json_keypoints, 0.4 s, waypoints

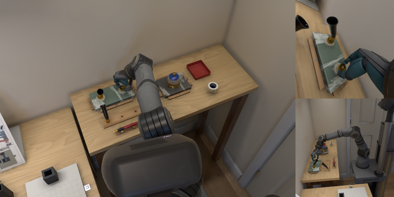R 539 33 40, -1 -1 -100, 86 51 -2, 9, tips 12 24 104, 13 56 105, 6 36 57. Base. Camera -182 220 941, 55 -23 -80, -41 -91 -2
{"arm": {"points": [540.9, 34.4, 160.1, 526.6, 25.9, 40.4, 551.9, 40.8, 39.9], "thumb": [12.3, 24.4, 104.0], "index": [12.9, 56.3, 105.5], "middle": [5.7, 36.4, 56.8]}, "base": [0.0, 0.0, 0.000]}

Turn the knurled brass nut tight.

{"arm": {"points": [539.5, 33.4, 160.7, 530.4, 38.1, 40.7, 547.9, 28.5, 40.7], "thumb": [14.4, 31.4, 102.0], "index": [14.4, 47.3, 102.4], "middle": [5.7, 37.4, 53.5]}, "base": [-0.8, 0.0, 0.000]}
